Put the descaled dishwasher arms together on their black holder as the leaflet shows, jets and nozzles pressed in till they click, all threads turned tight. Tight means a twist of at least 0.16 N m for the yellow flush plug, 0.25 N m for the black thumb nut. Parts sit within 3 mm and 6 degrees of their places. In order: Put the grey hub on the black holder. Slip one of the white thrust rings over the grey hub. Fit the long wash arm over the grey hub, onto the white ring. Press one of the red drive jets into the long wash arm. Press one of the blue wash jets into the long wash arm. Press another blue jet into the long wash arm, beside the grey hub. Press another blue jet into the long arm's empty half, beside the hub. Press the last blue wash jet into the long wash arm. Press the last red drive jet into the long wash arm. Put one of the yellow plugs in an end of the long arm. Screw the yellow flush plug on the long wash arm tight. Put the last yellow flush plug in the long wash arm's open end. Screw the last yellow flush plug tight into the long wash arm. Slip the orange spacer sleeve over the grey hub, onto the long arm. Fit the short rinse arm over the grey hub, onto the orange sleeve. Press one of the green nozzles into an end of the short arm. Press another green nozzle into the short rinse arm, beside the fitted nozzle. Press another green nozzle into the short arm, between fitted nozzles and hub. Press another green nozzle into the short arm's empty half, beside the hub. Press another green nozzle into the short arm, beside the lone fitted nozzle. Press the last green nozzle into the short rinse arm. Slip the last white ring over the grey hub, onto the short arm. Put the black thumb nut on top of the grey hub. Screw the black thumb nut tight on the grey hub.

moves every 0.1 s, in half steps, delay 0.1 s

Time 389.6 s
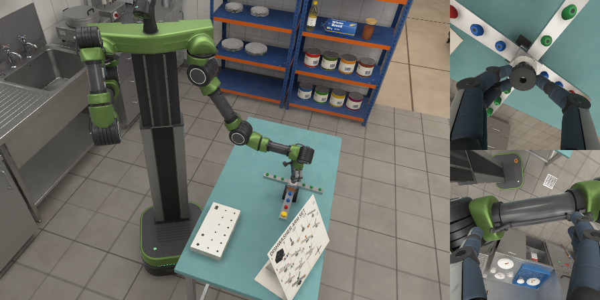C543 R382695560500600500517500402126t500425646i512574647m488574647e393718510 L605856589501600499481501598030t500522644i512475647m488475646e528791603

L498512502t500482494
L498512502
L498512500
hold
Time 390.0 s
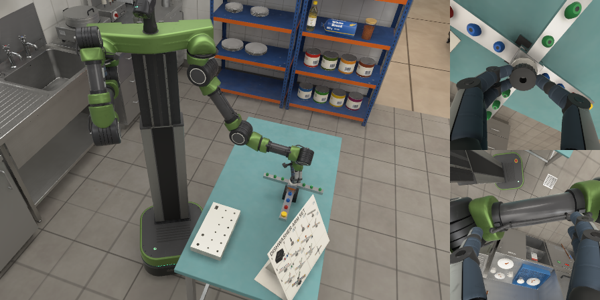C543 R382695560500600500517500402126t500425646i512574647m488574647e393718510 L605859589501600499481501598030t500523645i512475646m488476646e528791603

hold
L496500502
hold
hold
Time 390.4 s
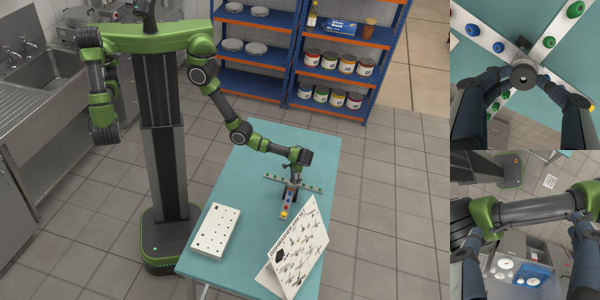C543 R382695560500600500517500402126t500425646i512574647m488574647e393718510 L605860589501600499481501598030t500523645i512475646m488476646e528791602

L500500502500546500500
L500500502500592500500t500484495i500515496m500514496
L500500502500630500500t500487496i500513496m500512496
L500500502502646498500t500488497i500511497m500511497
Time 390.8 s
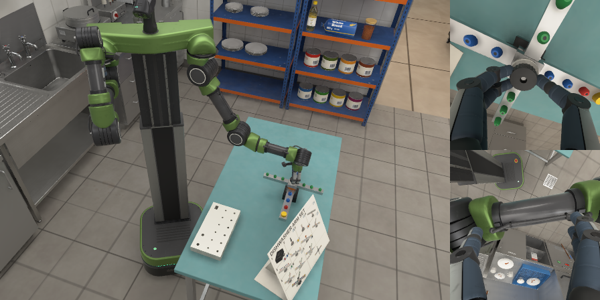C543 R382695560500600500517501402126t500425646i512574647m488574647e393718510 L606860589500600498508502600030t500523645i512475646m488476646e525793603

L500500500502650498500t500489497m500510497
L500500500502652498500t500490497i500510497m500509497
L500500500500652498500t500490498
L500500500500644496500t500493498i500507498m500506498
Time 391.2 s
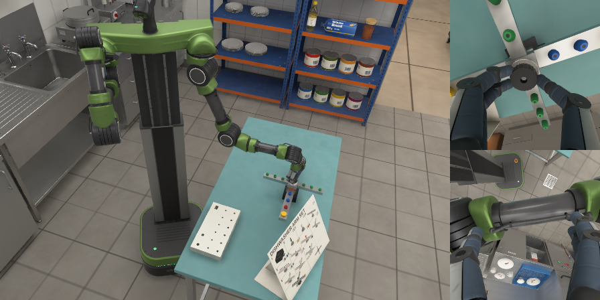C543 R382695560500600500517501402126t500425646i512574647m488574647e393718510 L606860588498600498578502562031t500524645i512476646m488476646e513799608

L500500500500604496500t500497500i500502500m500502500
Lt500501500i500499500m500499500
Lt500502500i500498500m500498500
L498500502498500498500t500503500i500497500m500497500
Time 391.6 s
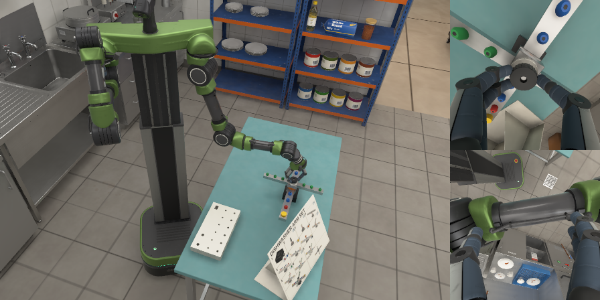C543 R382695560500600500517500402126t500425646i512574647m488574647e393718510 L606860588499600500599501513034t500525646i512474647m488475646e507802612

L498500504500458498500t500503500i500497500m500496500
L496498504500412500500m500497500
L496496504500374500500t500503500i500499500m500499500
L496496502502358498500m500499500
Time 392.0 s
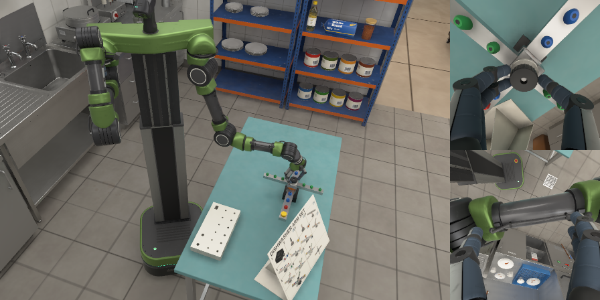C543 R382695560500600500517501402126t500425646i512574647m488574647e393718510 L606861588498600499593502538040t500528646i512471647m488471646e508802611

L498494502504352498500
L498494502506350499500
L498494502504350500500
L496494504504358502500t500496500i500504500m500503500
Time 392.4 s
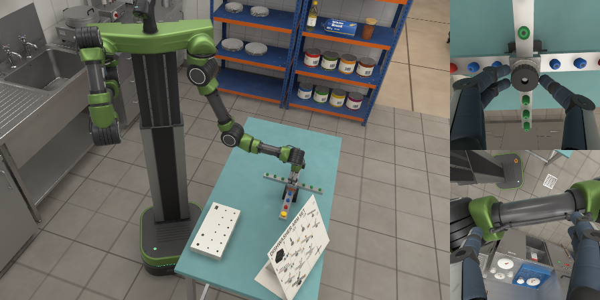C543 R382695560500600500517500402126t500425646i512574647m488574647e393718510 L606860588500600499537501593042t500530646i512471647m488471646e517797606

L496494504504396502500t500495500i500505500m500504500
L496494504504438502500t500495500i500505500m500504500
L496496502502474502500t500499500i500501500m500500501
L496496500500498502500t500491497i500506498m500505499
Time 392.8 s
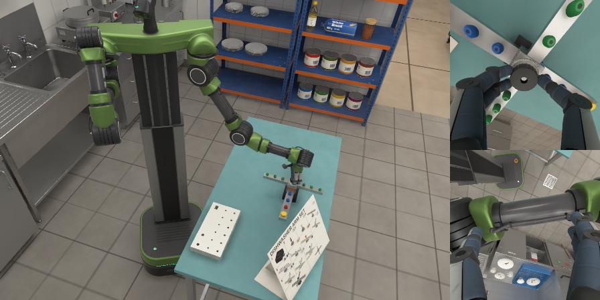C543 R382695560500600500517500402126t500425646i512574647m488574647e393718510 L606860589500600501482499598035t500526646i512474647m488474646e528791602

L496498500498544500500t500484494i500513496m500511497
L498498502498590500500t500483494i500513496m500512496
L498498500500628500500t500487496i500511497m500509498
L498496500500644500500t500485495i500513496m500511497
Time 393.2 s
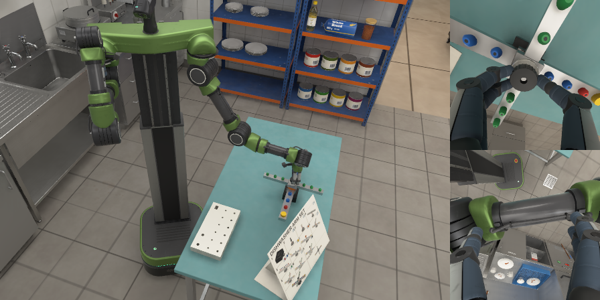C543 R382695560500600500517500402126t500425646i512574647m488574647e393718510 L606860589500600500508500600031t500524644i512476646m488476646e526792602

L498496500502650498500t500483494i500515496m500513497
L498496500500652498500t500481493i500516495m500514496
L498496500500652496500m500513496
L498496502500644496500t500486496i500511497m500510497
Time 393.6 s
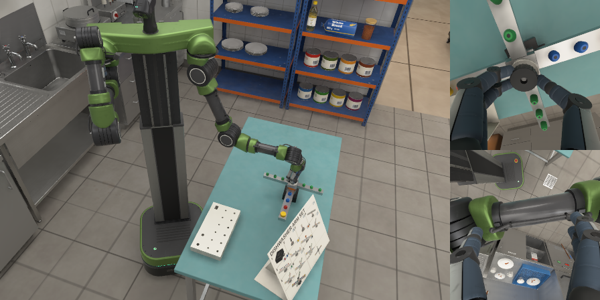C543 R382695560500600500517501402126t500425646i512574647m488574647e393718510 L606860588499600500578501563030t500524644i512476646m488477646e513799607

L498496502500604496500t500495499i500504499m500503499
Lt500501500i500499500m500499500
L498496502500524496500t500502500i500498500m500498500
L498496502500500498500t500503500i500497500m500497500
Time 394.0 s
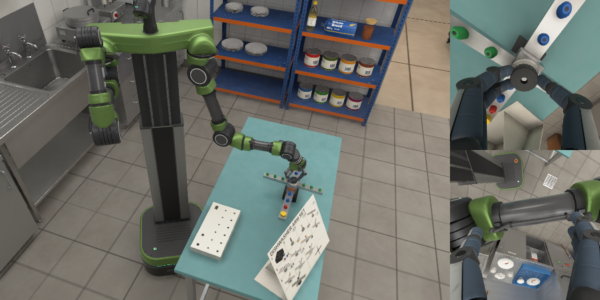C543 R382695560500600500517500402126t500425646i512574647m488574647e393718510 L606860588500600500599500514034t500526645i512475646m488475646e506803612

L498498502500456498500i500497500m500497500
L496498502500410500500i500498500
L498498502500374500500t500501500m500498500
L498498502500358500500t500501500i500499500
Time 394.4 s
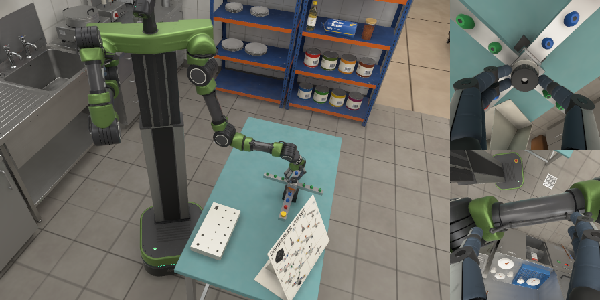C543 R382695560500600500517500402126t500425646i512574647m488574647e393718510 L605860588499600500592501539039t500528645i512472646m488472646e507802611

L500496502502352498500
L498496502502352498500t500501500
L498494504504350500500
L496494504502358502500t500497500i500504500m500503500
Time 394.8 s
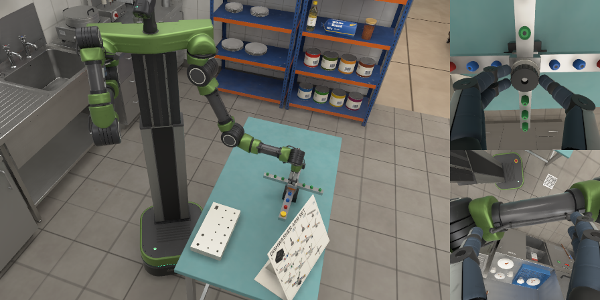C543 R382695560500600500517501402126t500425646i512574647m488574647e393718510 L606861588501600499536501593041t500529645i512471646m488471646e517797605

L496494504502396502500m500504500
L496496504502440502500t500496500i500504500m500504500
Lt500498500i500501500m500501500
Lt500490497i500508498m500507498
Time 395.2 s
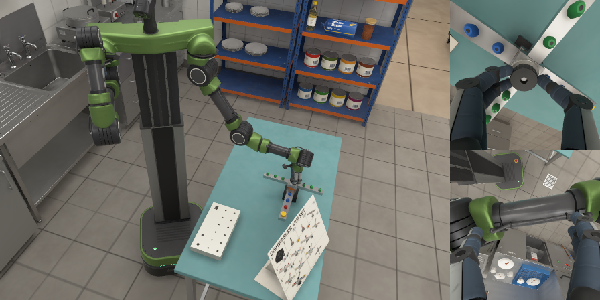C543 R382695560500600500517500402126t500425646i512574647m488574647e393718510 L606860589500600500482500598035t500526645i512474646m488475646e528791602

Lt500482494i500514496m500514496
Lt500482494i500515496m500514496
Lt500485495
Lt500484495
Lt500483494i500515496m500514496
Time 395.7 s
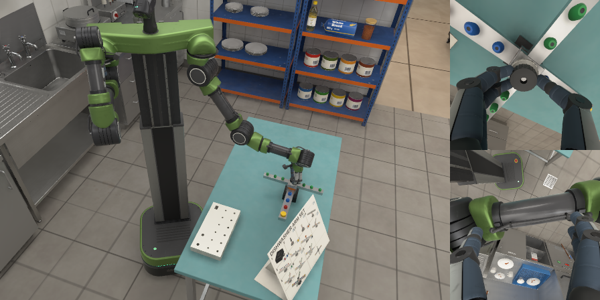C543 R382695560500600500517500402126t500425646i512574647m488574647e393718510 L605860589500600501480499598031t500524644i512476646m488476646e529790602

Lt500487496i500512497m500511497
L496494500
Lt500488496i500511497
Lm500510498
Lt500487496i500512497m500511497
Lt500488496i500511497m500510497
hold
Lt500487496i500512497m500511497
L496494502500524500500t500484495i500514496m500513496
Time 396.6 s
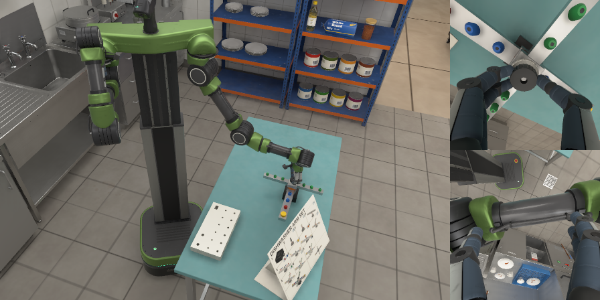C543 R382695560500600500517500402126t500425646i512574647m488574647e393718510 L605860589500600501480499598031t500524644i512476646m488476646e529790602

L498496502500568500500t500486496i500513497m500512497
L498496500500610500500t500489497i500510497m500509498
L498494500500636500500
L496496500500646498500t500487496i500511497m500509497
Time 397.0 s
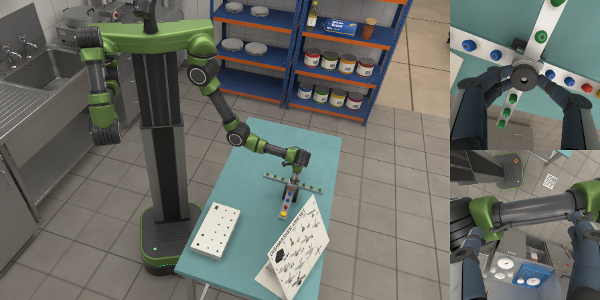C543 R382695560500600500517501402126t500425646i512574647m488574647e393718510 L606860588499600500517500599031t500524645i512476646m488477646e524793603

L498496502500650498500t500486496m500510497
L498496502500650498500
L498496502500650498500
L498496502500624496500t500493498i500506498m500505498
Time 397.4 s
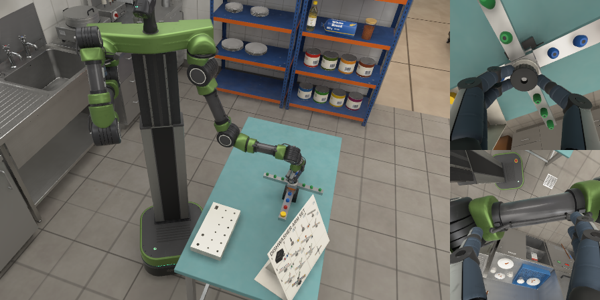C543 R382695560500600500517501402126t500425646i512574647m488574647e393718510 L606860588498600500584501555031t500524645i512476646m488477646e512800608

L498496500500580496500t500500499i500501500m500500501
Lt500501500i500498500m500498500
Lt500502500i500497500m500497500
L496496502498478498500t500503500i500496500m500496500
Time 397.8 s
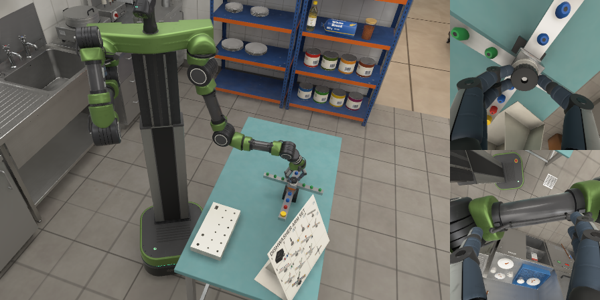C543 R382695560500600500517501402126t500425646i512574647m488574647e393718510 L606860588500600501599500513035t500527645i512475647m488475647e506803612

L496498502498432500500m500497500
L496498502498390500500
L498498502500364500500
L498498504502354498500
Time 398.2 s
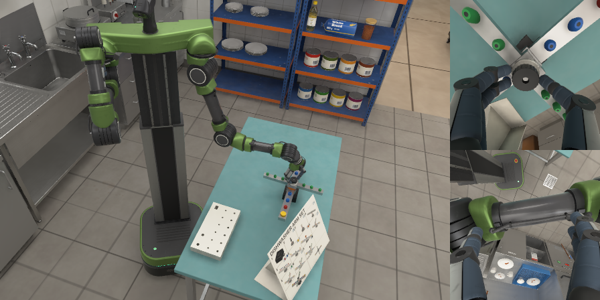C543 R382695560500600500517500402126t500425646i512574647m488574647e393718510 L605860588499600499588501548041t500530645i512472647m488472647e508802611

L500496502502350498500
L498496504502350500500
L498496504502350502500i500499500m500499500
L496494504502374502500t500497501i500505500m500505500
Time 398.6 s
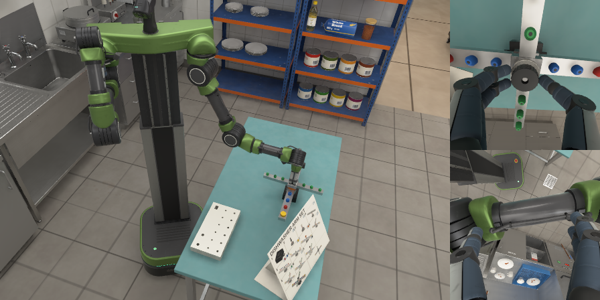C543 R382695560500600500517501402126t500425646i512574647m488574647e393718510 L605860588501600499525501597041t500529645i512471647m488472647e519797605

L496494504502418502500
L496496502502460502500t500496501
L496496502t500497499i500502499
L496498502500520502500t500489496i500508497m500508497
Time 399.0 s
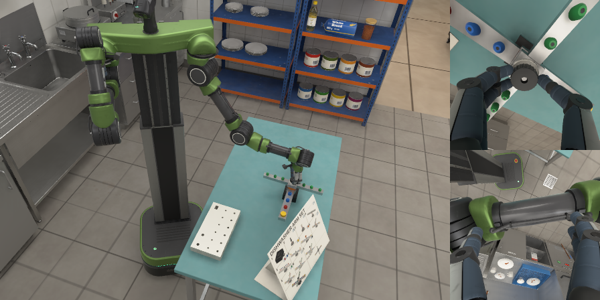C543 R382695560500600500517500402126t500425646i512574647m488574647e393718510 L605860588500600500480500598034t500527646i512475647m488475647e528791602

L498498502500568500500t500482493i500514495m500515495
L498498502500610500500t500482494i500515496
L498496500500636500500t500488497i500511498m500511498
L498496500500646500500t500485496i500512497m500512497
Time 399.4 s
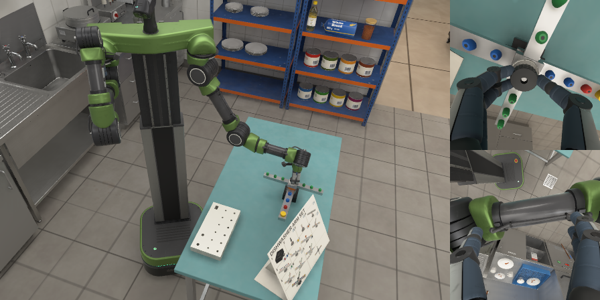C543 R382695560500600500517500402126t500425646i512574647m488574647e393718510 L606860588500600500516500599030t500524644i512477646m488477646e524793603

L498496500500650498500t500484494i500514496m500514496
L498498500500652498500t500482494
L498496500500652496500t500484494i500512496m500512496
L498496502500626496500t500492498i500506498m500506498
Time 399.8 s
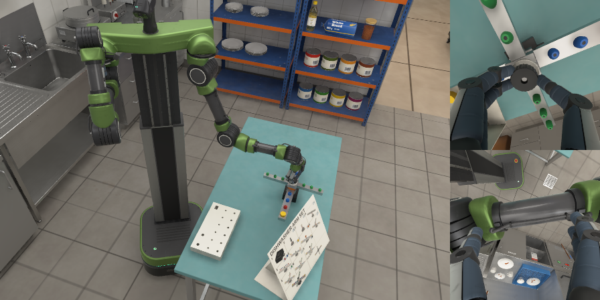C543 R382695560500600500517501402126t500425646i512574647m488574647e393718510 L606860588498600500583501555030t500525645i512477646m488477646e512800608

L498496502500580496500t500501500i500501500m500501500
Lt500501500i500499500m500499500
Lt500502500i500497500m500497500
L498498500498478498500t500503500i500496500m500496500
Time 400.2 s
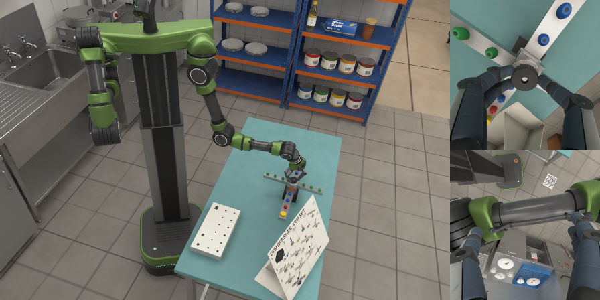C543 R382695560500600500517501402126t500425646i512574647m488574647e393718510 L606860588500600501599500514034t500527645i512476646m488476646e506803612

L496498502498432500500
L496498502498390500500i500497500m500497500
L498496502500364500500
L498498502502354498500
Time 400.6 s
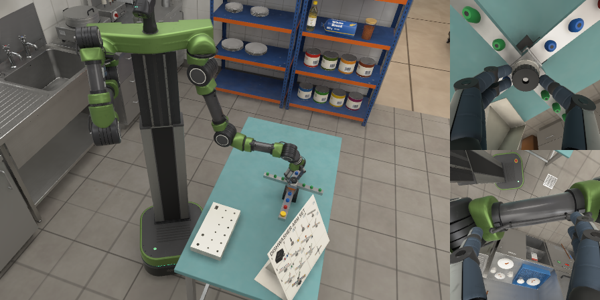C543 R382695560500600500517500402126t500425646i512574647m488574647e393718510 L605860588499600499587501548041t500530645i512472646m488472646e508802611

L500496502504350498500
L498496504504350500500
L498496504502350502500
L496494504502374502500t500496501i500505500m500505500
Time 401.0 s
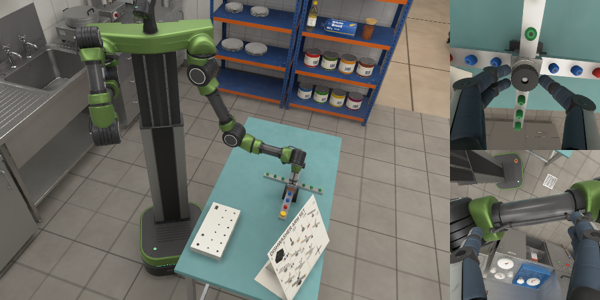C543 R382695560500600500517501402126t500425646i512574647m488574647e393718510 L605860588501600499524500597041t500530645i512471646m488471646e519796605

L496494504502418502500
L494496505502460502500t500496500i500505500m500505500
L496496502t500496499
Lt500489497i500508498m500508498
